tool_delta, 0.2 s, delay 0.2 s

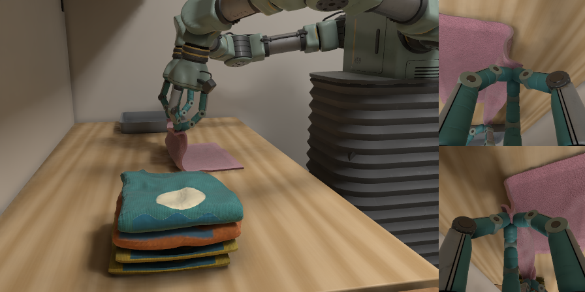R -128 189 1111, -19 97 -14, 84 9 -53, 2, tips 0 -11 144, 8 5 143, -6 1 142. L -89 179 913, -23 97 6, -50 -6 -87, 1, tips 0 8 143, 6 -2 143, -9 -3 143. Base. Camera 289, 0 24 97, 100 0 0

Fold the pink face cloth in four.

R495493516500500500511t500519488i476486482m521490482 L495507518500500500515t500483488i477512481m526513480 B500500500
